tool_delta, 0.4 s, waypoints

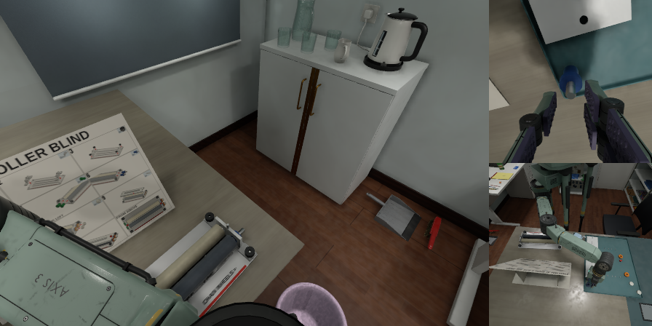R -705 502 124, -12 96 25, -90 0 -45, 30. Base. Head 2 45. Camera 1343, 0 70 71, 100 0 0

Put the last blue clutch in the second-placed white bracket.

R507500525500500500500 B500500500 E501500
